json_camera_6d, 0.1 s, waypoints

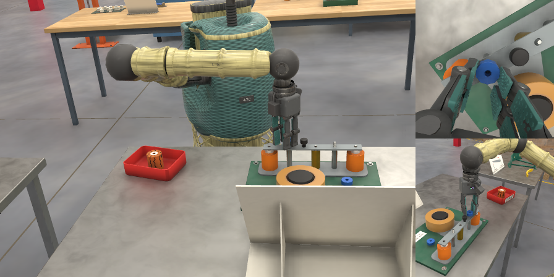R 228 3 1406, 10 89 44, 55 32 -77, 30. Camera 754, -10 -89 -44
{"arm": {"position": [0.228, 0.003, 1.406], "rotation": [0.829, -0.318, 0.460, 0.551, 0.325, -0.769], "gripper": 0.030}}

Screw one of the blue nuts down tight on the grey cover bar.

{"arm": {"position": [0.227, -0.002, 1.417], "rotation": [0.963, 0.036, -0.266, -0.253, 0.456, -0.853], "gripper": 0.021}}
